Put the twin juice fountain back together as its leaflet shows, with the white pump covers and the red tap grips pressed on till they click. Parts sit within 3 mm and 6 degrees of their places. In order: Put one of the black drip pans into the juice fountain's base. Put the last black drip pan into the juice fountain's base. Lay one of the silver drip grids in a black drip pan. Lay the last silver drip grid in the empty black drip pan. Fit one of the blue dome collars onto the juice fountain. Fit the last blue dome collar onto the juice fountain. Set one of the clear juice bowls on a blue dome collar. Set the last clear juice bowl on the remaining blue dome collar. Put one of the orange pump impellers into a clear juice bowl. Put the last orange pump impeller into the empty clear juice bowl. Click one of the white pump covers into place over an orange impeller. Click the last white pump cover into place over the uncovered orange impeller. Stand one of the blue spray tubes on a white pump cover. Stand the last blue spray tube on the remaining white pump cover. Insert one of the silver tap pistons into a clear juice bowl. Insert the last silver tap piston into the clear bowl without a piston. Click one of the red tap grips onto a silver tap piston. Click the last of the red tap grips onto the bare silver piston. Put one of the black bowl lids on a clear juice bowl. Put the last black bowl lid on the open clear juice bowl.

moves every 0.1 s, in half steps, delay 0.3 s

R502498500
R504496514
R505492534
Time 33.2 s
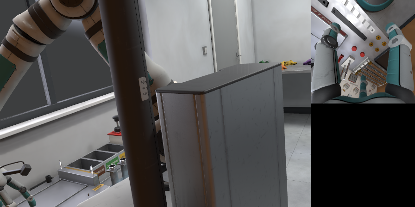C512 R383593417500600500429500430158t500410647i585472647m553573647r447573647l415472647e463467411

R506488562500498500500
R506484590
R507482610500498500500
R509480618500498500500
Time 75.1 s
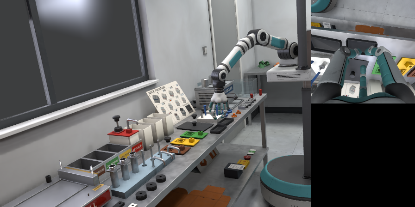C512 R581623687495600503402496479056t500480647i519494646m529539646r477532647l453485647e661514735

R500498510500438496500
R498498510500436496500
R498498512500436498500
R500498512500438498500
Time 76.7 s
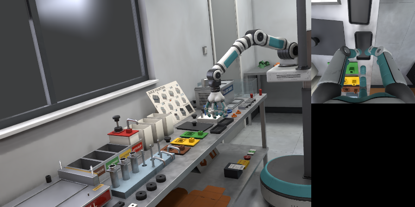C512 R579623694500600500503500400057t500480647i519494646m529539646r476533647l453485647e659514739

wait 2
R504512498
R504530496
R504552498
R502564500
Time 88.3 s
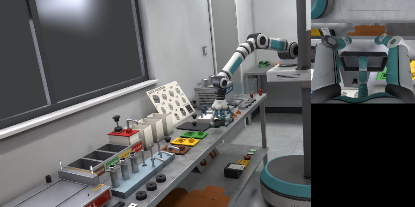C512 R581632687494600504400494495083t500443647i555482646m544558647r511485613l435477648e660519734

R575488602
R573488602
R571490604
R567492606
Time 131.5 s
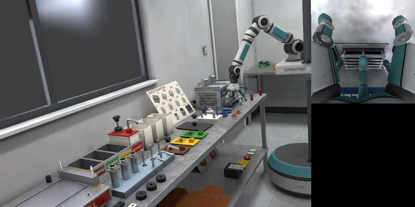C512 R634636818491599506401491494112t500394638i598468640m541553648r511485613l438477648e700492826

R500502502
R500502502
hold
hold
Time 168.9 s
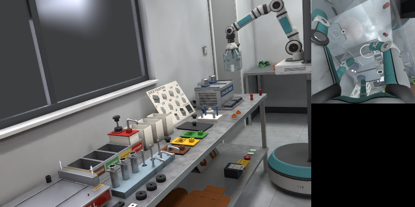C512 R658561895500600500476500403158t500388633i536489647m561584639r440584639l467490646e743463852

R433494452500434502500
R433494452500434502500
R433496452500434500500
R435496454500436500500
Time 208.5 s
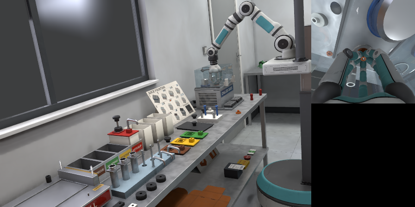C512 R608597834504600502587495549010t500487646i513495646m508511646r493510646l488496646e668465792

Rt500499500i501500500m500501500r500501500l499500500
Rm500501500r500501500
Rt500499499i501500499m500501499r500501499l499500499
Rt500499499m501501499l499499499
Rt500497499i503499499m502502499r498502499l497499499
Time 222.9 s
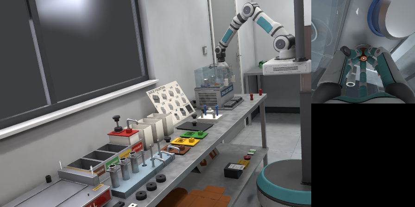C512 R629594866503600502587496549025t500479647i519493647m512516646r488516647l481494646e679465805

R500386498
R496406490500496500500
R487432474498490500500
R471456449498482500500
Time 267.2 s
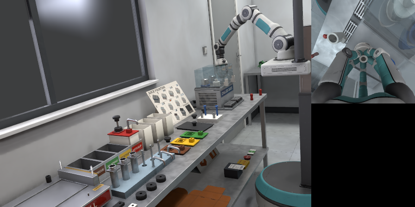C512 R629590866501599484438514577015t500484647i515495646m509512646r491512645l487495646e675471807

R502502498
R502496498
hold
R502496498t500524484i469511476m482474476r519476477l530509476
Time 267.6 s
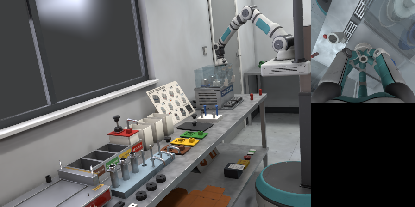C512 R629591866501599483438514577014t500485646i515494646m509513646r490511645l487496646e675472807

Rt500520488i474509482m484477482r516480483l525507482
Rt500519489i475509483m485479483r515482484l524507483
hold
Rm485478482
Rt500510494i486504492m492488492r509490492l513504492
Rt500500499i499500500m500499500r500499500l501500500
Rt500499500i501500500m501500500r499500500l499500500
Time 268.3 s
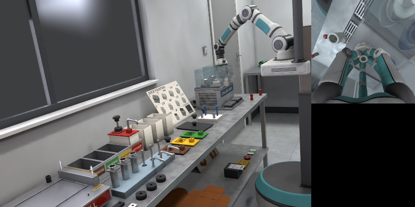C512 R629590866501599483438514577016t500484647i516495646m509513646r490512646l486496646e676471807

hold
Rt500500499i500500499m500500499r500500499l500500499
Rt500499499i500500499m500500499r500500499l500500499
Rt500495499i504499499m502503499r498504499l496498499
Rt500495500i505499500m503504500r498505500l494497500
Rt500497500
Ri501500501m502501501r500502501l497499501
R502498500
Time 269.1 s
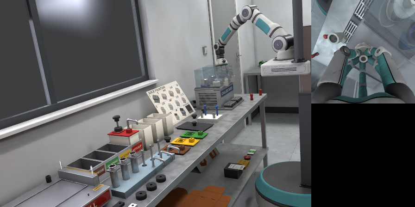C512 R629590866501599483438514577023t500480646i519494646m511516646r488514645l483495646e676471806

Ri499500500
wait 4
R502498500
hold
hold
R502476500t500498500i502499500m501502499r499502500l498499500
R502450500
R502418500
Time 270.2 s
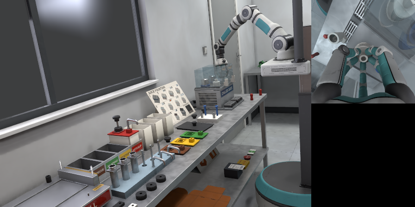C512 R629590866501599483438514577028t500478646i521493647m513518647r487517646l479493647e676471807

R502398498i501500500m500501500
R502394496
R500406490
R497432470
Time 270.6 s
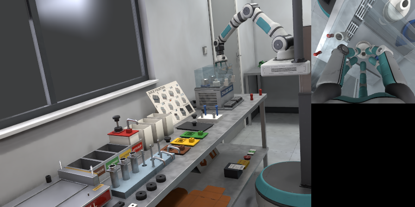C512 R629580867501599483438514577032t500476646i522492647m514519646r486519646l477493647e678467803

R497458446500502498500
R494476416502506498500
R491486392504508500500
R491490378504508500500
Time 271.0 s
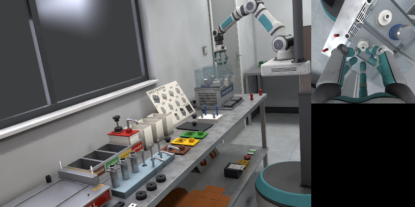C512 R629561864501599484438514577032t500476646i523493647m514520646r486519646l477493647e682460796

R491490376504506500500
R489494376502506500500
R487498378502508498500
R483508380502508498500
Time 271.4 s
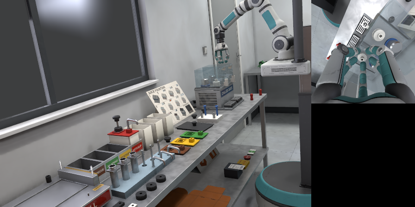C512 R627557842501599486442512581032t500476646i523493647m514520646r486519646l477493647e687451781

R477520383504508500500
R471532387504508500500
R467542391502508500500
R461556399502508502500
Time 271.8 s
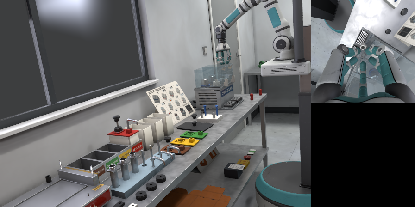C512 R624557815502599490447510584032t500476646i523493647m514520646r486519646l477493647e693446767

R457566407502508502500
R454574417502508500500
R450580423504508500500
R448584427504508502500
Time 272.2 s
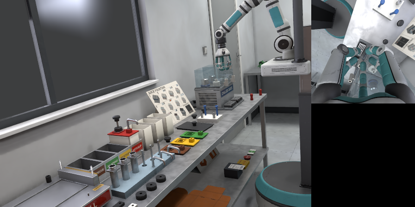C512 R615569789501600494453506588032t500476646i523493647m514520646r486519646l477493647e689447762

R450584429502506502500
R450584429502506502500
R448586429502508504500
R450582433504508504500
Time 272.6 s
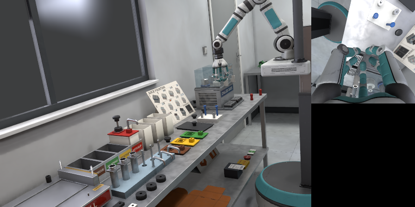C512 R605584774502600497458504591032t500476646i523493647m514520646r486519646l477493647e676451760

R456574439504506502500
R467556453502504502500
R477538471
R490518486
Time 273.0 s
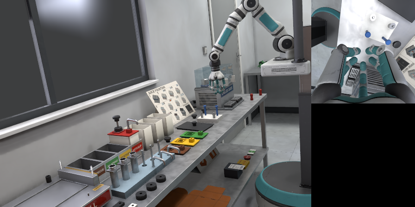C512 R594603758501600499463501593032t500476646i523493647m514520646r486519646l477493647e658461756

hold
hold
hold
R502498502500502500500
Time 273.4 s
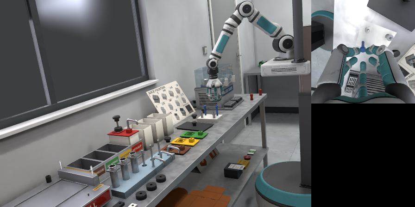C512 R588612751501600500464500593032t500476646i523493647m514520646r486519646l477493647e650468752

hold
hold
hold
hold
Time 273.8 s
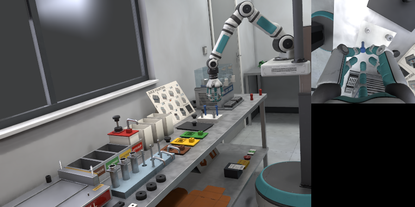C512 R588612751500600500465500594032t500476646i523493647m514520646r486519646l477493647e650468752

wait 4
R506514504
R506534504
R506550502
R504556502
R504548502
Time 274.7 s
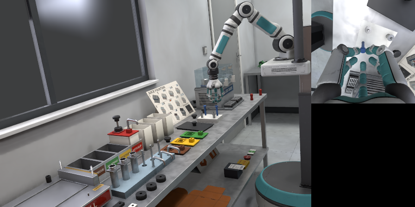C512 R589614751501600500465500594032t500476646i523493647m514520646r486519646l477493647e649469752

R502532500
R502514500
hold
hold
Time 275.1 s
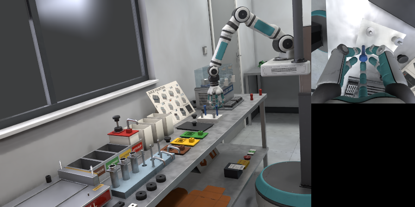C512 R589626751501600500465500594032t500476646i523493647m514520646r486519646l477493647e642476752

hold
Rt500501500i498501500m500499500r501499500l502501500
Rt500504500i495502500m498496500r503496500l505502500
hold
Rt500504500i495502500m497497500r503496500l505501500
Rt500504500i495502500m497496500r503496500l505501500
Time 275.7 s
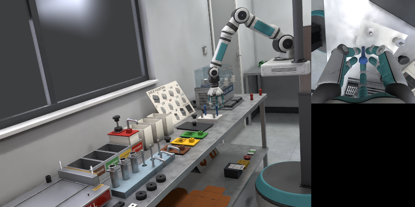C512 R589627751501600500465500594032t500476646i522493647m514519646r486519646l477493647e642477752

Rt500504500i495501500r503496500l505501500
Rt500504500i494501500m497496500r503496500l505502500
Rt500504500i494502500m497496500r503496500l506502500
Rt500504500m497496500r503496500l505502500
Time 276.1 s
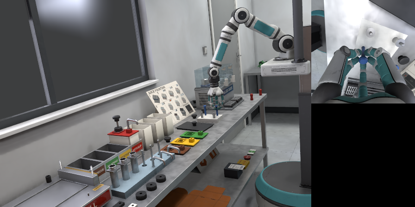C512 R589627751501600500465500594021t500481646i516495647m511515647r490514647l483494647e642477752

Rt500504500m497496500r503496500
Ri497501499m499498500r501499499l502501499
Rt500503498i492502496m497496497r504495496l507502496
Rt500506496i486504492m494491493r507490492l513504492
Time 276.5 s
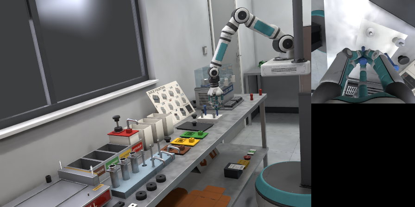C512 R589626751500600500465500594011t500486646i512496648m508511647r492511647l488496648e642477752

Rt500509494i482506489m491488490r510486490l517505489
hold
Rr509488491
Rm492490492l515506490
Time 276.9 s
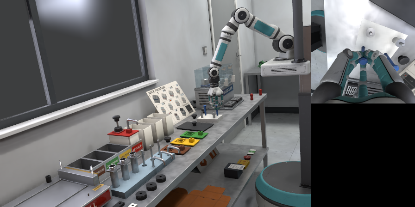C512 R589627751501600500465500594008t500488646i511497647m507510646r493510646l489496647e642477752

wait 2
R502476500
R502452502
R504430508
R508416518
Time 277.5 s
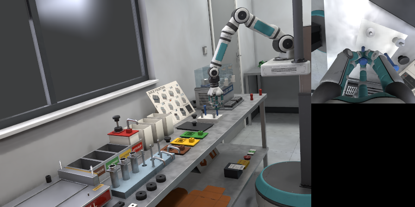C512 R589626751501600500465500594007t500488645i511497647m507509646r493509646l489496647e642477752

R511404536
R513396552
R516394558
R516394558500500500500
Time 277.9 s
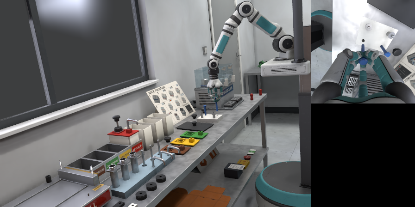C512 R590610754500600500465500594007t500488645i511497647m507509646r493509646l489496647e650468753

R516394558
R516392558i483505489m493490493
R514392558
R514392560
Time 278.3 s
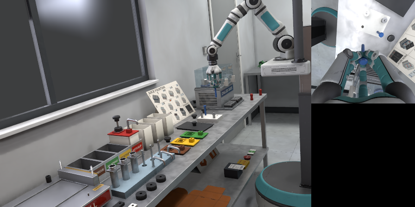C512 R592587767500600500465500594007t500488645i511497647m507509646r493509646l489496647e665456758

R516394562
R516398566
R518404574
R520410581
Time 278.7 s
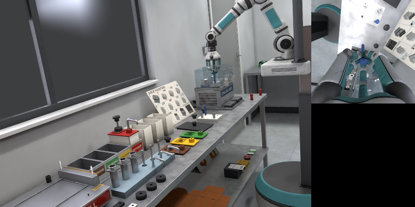C512 R595564779500600500465500594007t500488645i511497647m507509646r493509646l489496647e679449760

R523424591
R527440601
R527464609
R529484615i482505489r508488492
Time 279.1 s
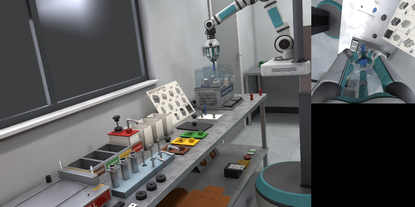C512 R599544796500600500465500594007t500488645i511497647m507509646r493509646l489496647e688447761

R529500615
R527508609
R522516587
R518528564
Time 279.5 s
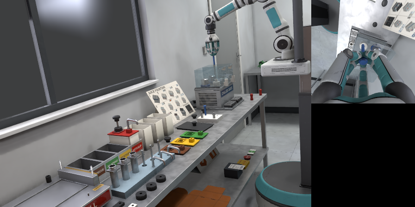C512 R604537820500600500465500594007t500488645i511497647m507509646r493509646l489496647e688447767

R511552536
R506574514
R504588502
R502590500
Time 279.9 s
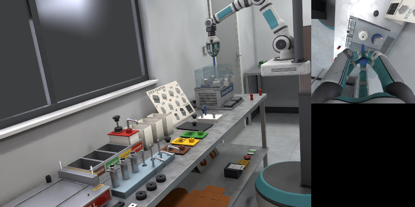C512 R608543837500600500465500594007t500488645i511497647m507509646r493509646l489496647e684450775

R502572498i482505488
R502548498
R504524498
hold
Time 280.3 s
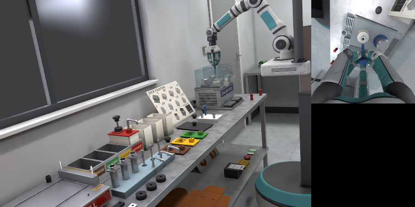C512 R608562838500600500465500594007t500488645i511497647m507509646r493509646l489496647e679454780

hold
hold
hold
hold
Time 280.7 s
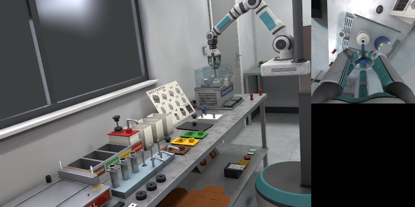C512 R609567838500600500465500594007t500488645i510497647m507509646r493509646l489496647e678455781

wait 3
R502498498
R502500494
R500502490
R500504490502500502500
R502504490
R502502490502500500500
R502502492
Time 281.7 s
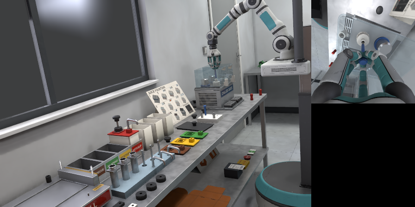C512 R608567837500600500465500594007t500488645i510497647m507509646r493509646l489496647e678455781

R502504496
R502504502i481505487m492491493l515506491
R504502502
R504502502
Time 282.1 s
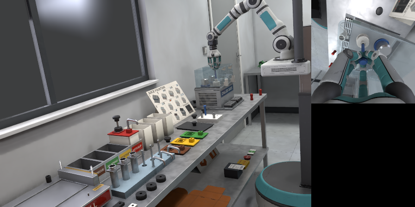C512 R608568835500600502465498594007t500488645i510497647m507509646r493509646l489496647e678454779

R504504500
R502506500
R502506500
R502508500
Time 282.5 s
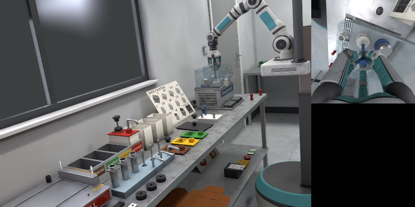C512 R608569835500600502465498594007t500488645i510497647m506510646r493509646l489496647e677455780

R502510500
R502510500
R504510500
R504510500
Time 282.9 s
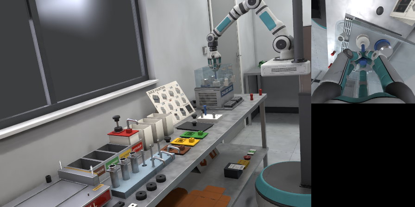C512 R608571835500600502465498594007t500488645i510497647m506510646r493509646l489496647e677455780

R504506500
R502502500
hold
hold
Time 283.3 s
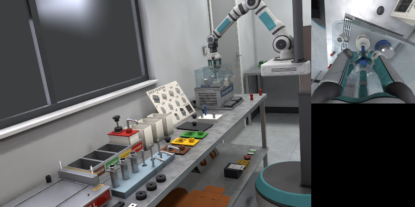C512 R608573835500600502465498594007t500488645i510497647m506510646r493509646l489496647e676456781

Rt500504498i490502494m497495497r505494496l508503495
Rt500499500i499500500m500499500r500499500l501500500
Ri501500500m500501500r500501500l499500500
Rm500501500r499501500l499500500
Rt500500499i500500499m500501499
Rt500499499i501500499m501501499r499501499l499500499
Rt500495499i505498499m503504499r497504499l495498499
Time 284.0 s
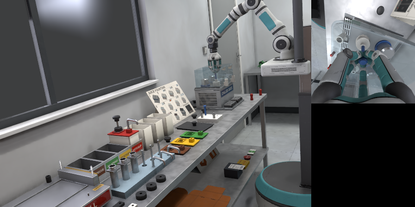C512 R608573835500600502465498594010t500487646i512496648m507510646r492510647l488496647e676456781

Rt500491501i510496499m506507500r494508499l490497499
Ri509497500m505506501r496506500l492497500
Rt500496502i505498501
Rm501501501l499500501
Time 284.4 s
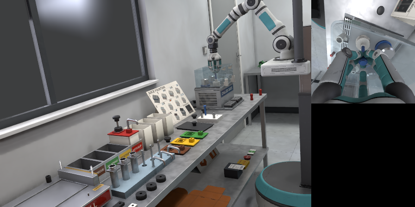C512 R608574835500600502465498594015t500484645i514496646m509513645r491513646l485495646e676456781

hold
hold
hold
hold
